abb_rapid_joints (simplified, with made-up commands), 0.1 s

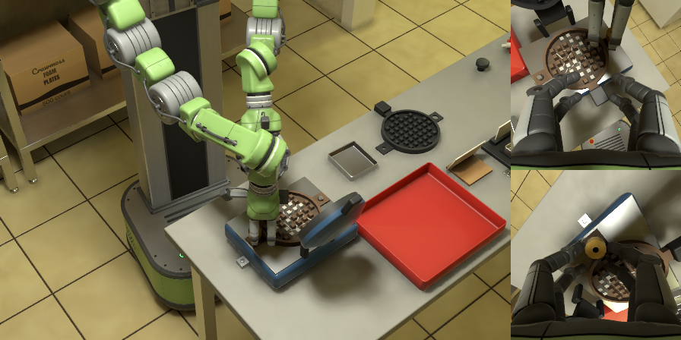R joints -12 21 37 50 127 138 -11, 595 -91 93, 0 0 -100, -87 49 0, 33, tips 18 -25 146, 18 25 146, -18 24 146, -18 -24 146. L joints -33 -25 45 102 141 103 -113, 475 -21 137, 57 -23 -79, -37 -93 1, 45, tips 18 31 147, 18 -31 147, -18 -30 147, -18 30 147. Torso joints 675. Base. Camera 1483 -592 1390, -60 33 -73, 48 88 0
T_ROB_R: MoveAbsJ [-11.8,21.3,36.9,49.8,127.5,138.0,-11.4], v10, fine, tool0;
T_ROB_R: g_MoveTo 33.4;
T_ROB_R: Set_thumb [18.3,-24.8,146.3];
T_ROB_R: Set_index [18.4,24.6,146.2];
T_ROB_R: Set_middle [-18.4,24.3,146.3];
T_ROB_R: Set_ring [-18.4,-24.0,146.3];
T_ROB_L: MoveAbsJ [-32.8,-25.0,44.9,102.5,141.5,102.6,-112.5], v10, fine, tool0;
T_ROB_L: g_MoveTo 45.5;
T_ROB_L: Set_thumb [18.4,30.7,146.6];
T_ROB_L: Set_index [18.4,-30.7,146.7];
T_ROB_L: Set_middle [-18.4,-30.3,146.7];
T_ROB_L: Set_ring [-18.4,30.3,146.7];
Set_torso [674.6];
Set_base [0.0,0.0,0.0];

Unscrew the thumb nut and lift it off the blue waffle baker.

T_ROB_R: MoveAbsJ [-10.8,24.4,31.2,53.1,126.3,139.6,16.5], v300, fine, tool0;
T_ROB_R: Set_thumb [18.3,-24.7,146.3];
T_ROB_R: Set_index [18.4,24.3,146.1];
T_ROB_R: Set_middle [-18.4,24.6,146.3];
T_ROB_R: Set_ring [-18.4,-24.3,146.4];
T_ROB_L: g_MoveTo 45.8;
T_ROB_L: Set_thumb [18.4,31.0,146.6];
T_ROB_L: Set_index [18.4,-30.7,146.8];
T_ROB_L: Set_middle [-18.4,-30.7,146.8];
T_ROB_L: Set_ring [-18.4,30.7,146.8];
Set_base [0.1,0.1,0.0];
